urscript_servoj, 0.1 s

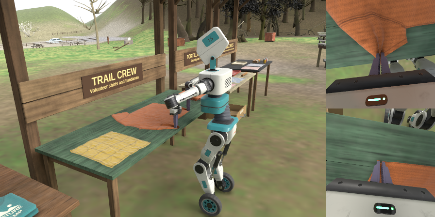R joints 81 53 -101 115 77 -76 65, 392 -224 814, 0 0 -100, 2 100 0, 6. L joints 63 64 -88 135 66 -82 71, 296 233 815, 0 0 -100, -2 -100 0, 5. Torso joints 362. Base. Camera -664 2060 1654, 48 -82 -31, -86 -50 -2
servoj([1.4076, 0.9276, -1.7622, 2.0140, 1.3354, -1.3222, 1.1421]) # right
rq_move(242) # right
servoj([1.1035, 1.1201, -1.5344, 2.3553, 1.1525, -1.4396, 1.2431]) # left
rq_move(245) # left
set_torso([0.362])
set_base([0.000, 0.000, 0.0000])

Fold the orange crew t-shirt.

servoj([1.4017, 0.9192, -1.7626, 2.0054, 1.3371, -1.3167, 1.1404]) # right
rq_move(240) # right
servoj([1.1015, 1.1181, -1.5373, 2.3510, 1.1503, -1.4401, 1.2418]) # left
rq_move(241) # left
set_base([0.000, 0.000, -0.0001])
